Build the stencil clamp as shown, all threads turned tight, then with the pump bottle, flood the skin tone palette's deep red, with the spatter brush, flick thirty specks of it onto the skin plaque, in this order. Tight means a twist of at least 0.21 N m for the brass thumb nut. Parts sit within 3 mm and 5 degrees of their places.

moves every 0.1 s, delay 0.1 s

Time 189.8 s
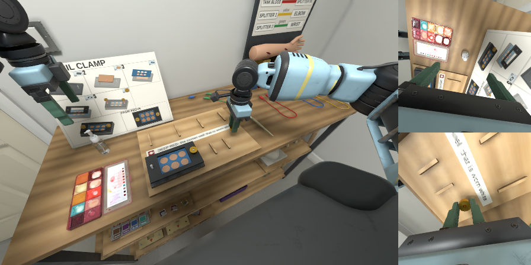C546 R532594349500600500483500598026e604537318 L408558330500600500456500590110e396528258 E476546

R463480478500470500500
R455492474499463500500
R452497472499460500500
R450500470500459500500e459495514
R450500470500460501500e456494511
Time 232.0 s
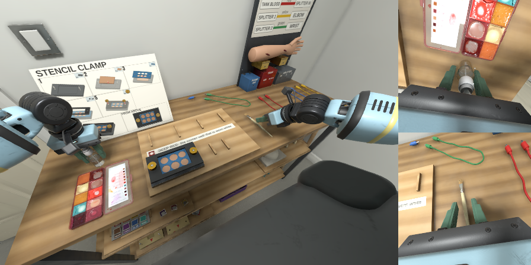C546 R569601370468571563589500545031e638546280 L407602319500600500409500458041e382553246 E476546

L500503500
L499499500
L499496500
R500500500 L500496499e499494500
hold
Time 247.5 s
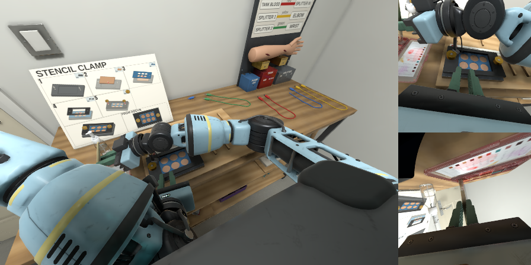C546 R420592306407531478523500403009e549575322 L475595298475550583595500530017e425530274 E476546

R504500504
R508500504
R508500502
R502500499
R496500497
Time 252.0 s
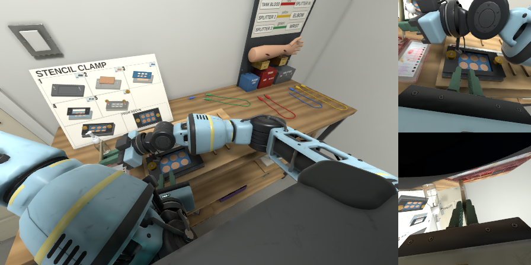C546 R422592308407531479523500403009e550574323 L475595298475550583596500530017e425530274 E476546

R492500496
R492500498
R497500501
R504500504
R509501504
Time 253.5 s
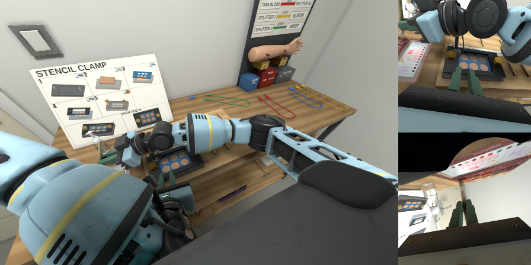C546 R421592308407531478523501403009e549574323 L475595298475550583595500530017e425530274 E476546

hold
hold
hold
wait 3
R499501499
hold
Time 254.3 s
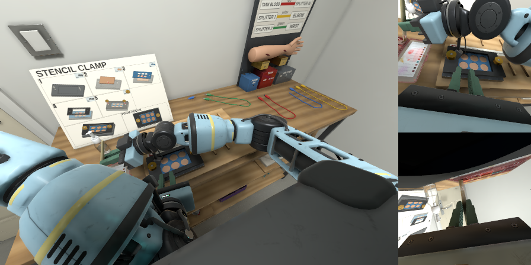C546 R422592308407531478523500403009e551574323 L475595298475550583595500530017e425530274 E476546

hold
hold
R497500498
R494500496
R491500496
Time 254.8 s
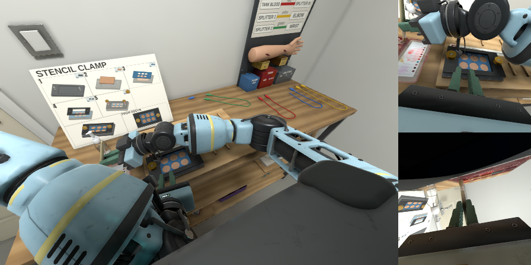C546 R422592307407531478523500403009e550574323 L475595298475550583596500530017e425530274 E476546

R492500498
R498500501
R505500504
R508500505
R508500503
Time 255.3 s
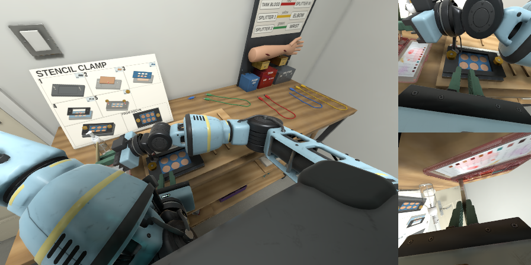C546 R420592307407531478523500403009e549575322 L475595298475550583595500530017e425530274 E476546

R502500499
R496500496
R492501496
R492501498e492497500
R497500501
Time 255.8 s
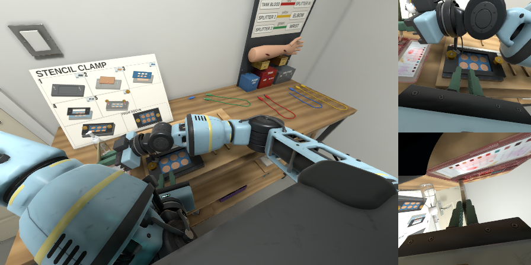C546 R420592306407531478523500403009e549575322 L475595298475550583595500530017e425530274 E476546

R504500504
R509500504
R508500502
R502500499
R495501496
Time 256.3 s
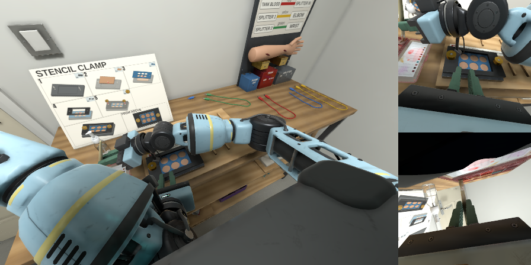C546 R422592307407531478523500403009e550574323 L475595298475550583596500530017e425530274 E476546

R492501496
R492501498
R498500501
R504500503
R508500504
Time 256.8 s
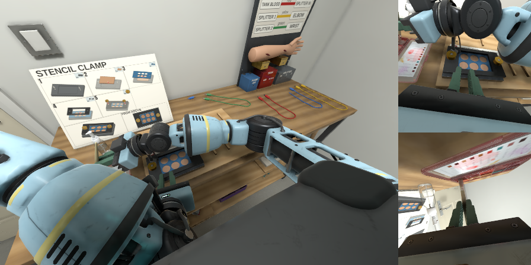C546 R419592306407531478523500403009e548574322 L475595298475550583595500530017e425530274 E476546

R508500503
R502500500
R496500496e495496501
R492500495
R492500498
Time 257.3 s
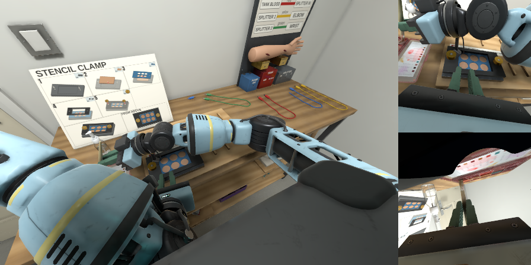C546 R421592306407531478523500403009e549574323 L475595298475550583595500530017e425530274 E476546

R498501501
R504500504
R508500504
R508500502
R502501499
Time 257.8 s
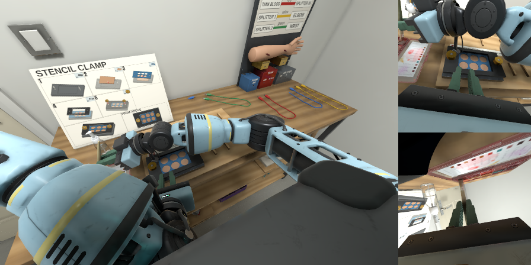C546 R421592307407531478523500403009e549574323 L475595298475550583596500530017e425530274 E476546

R495500497
R492500496
R492500498
R498501501
R504500504
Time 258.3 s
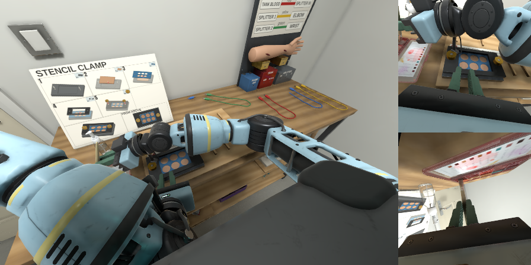C546 R419592306407531478523500403009e548574322 L475595298475550583595500530017e425530274 E476546

R508500504
R508500502
R502501499
R496500497
R492500496e492496500
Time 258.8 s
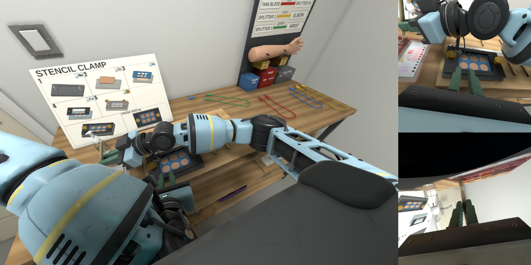C546 R422592307407531478523500403009e550574323 L475595298475550583596500530017e425530274 E476546

R492500497
R498500501
R504501504
R508500504
R508500502
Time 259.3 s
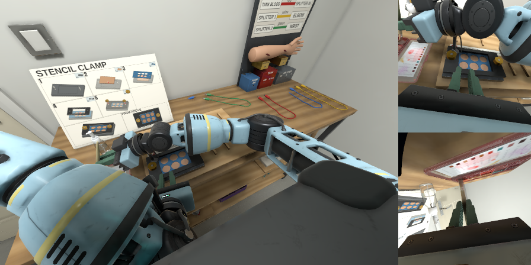C546 R420592307407531478523500403009e549574323 L475595298475550583595500530017e425530274 E476546

R502500500
R495500497
R492501495
R492501497
R498500501
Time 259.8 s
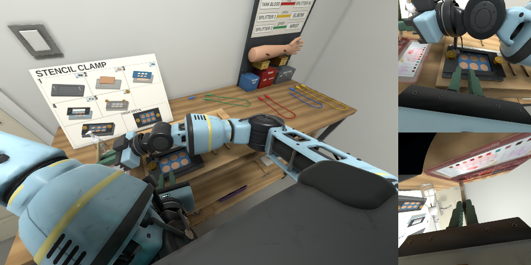C546 R420592306407531478523501403009e548574322 L475595298475550583595500530017e425530274 E476546

R505500504
R508500504
R508500502
R502500500
R495500497e495497500
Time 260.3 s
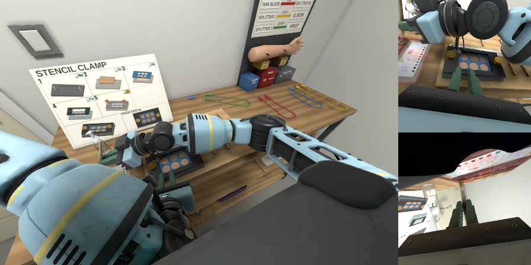C546 R422592307407531478523500403009e550574323 L475595298475550583596500530017e425530274 E476546

R491500496e491497500
R492501497e492498499
R498501500
R505499504
R509500505
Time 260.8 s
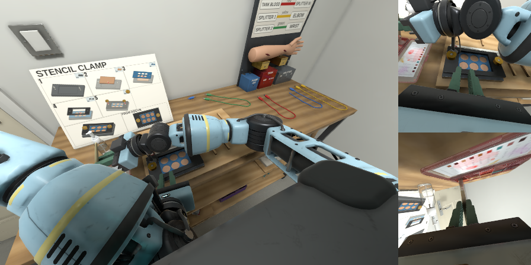C546 R419592306407531478523500403009e548573323 L475595298475550583595500530017e425530274 E476546

R508500503
R502501499
R495501496
R491500495
R492500498
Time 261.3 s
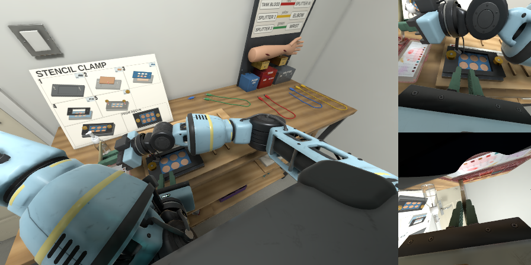C546 R421592307407531478523500403009e549574323 L475595298475550583595500530017e425530274 E476546

R498500501
R505500504
R508501504
R508501503
R505500502
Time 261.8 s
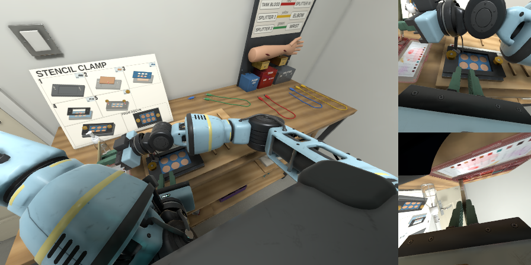C546 R421592307407531478523500403009e549574323 L475595298475550583596500530017e425530274 E476546

hold
hold
R497500497
R494500495
R491500496e491497500
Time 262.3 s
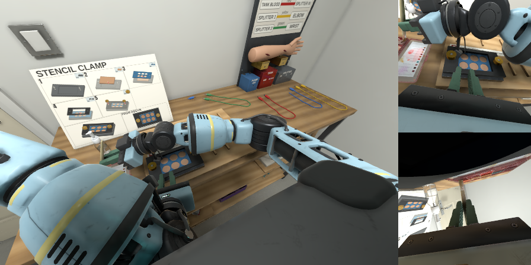C546 R422592307407531478523500403009e550574323 L475595298475550583596500530017e425530274 E476546

R492501498
R498501501
R505500504
R508500504
R508500502
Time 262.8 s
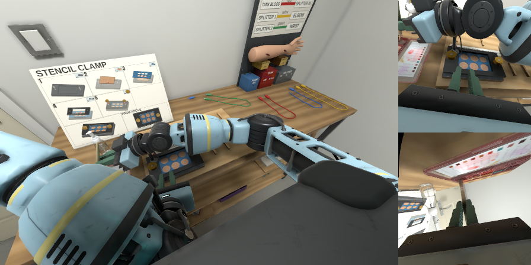C546 R420592307407531478523500403009e549573323 L475595298475550583595500530017e425530274 E476546

R502500499
R495500497
R491501496
R492501498
R498500501
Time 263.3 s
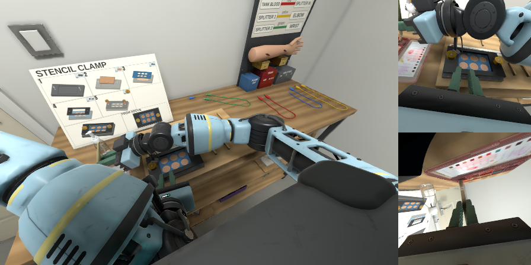C546 R420592306407531478523500403009e548574323 L475595298475550583595500530017e425530274 E476546

R505500504
R509500504
R508500502e507497503
R502500499e501496502
R495500496
